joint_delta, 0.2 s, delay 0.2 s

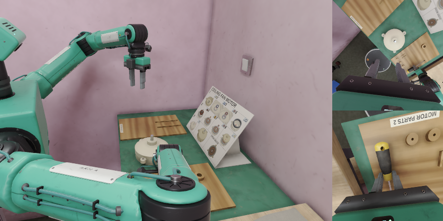R joints 106 52 -123 120 -92 67 -100, 488 -250 33, 0 1 -100, 25 97 1, 26. L joints 121 30 -91 98 -61 100 -85, 519 99 372, -1 0 -100, 42 -91 0, 48. Torso joints 624. Base. Camera 207 -744 651, 43 80 -41, 88 -47 2

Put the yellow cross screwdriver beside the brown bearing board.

R491498499496493494501489 L499499500498500500499500 B500500500
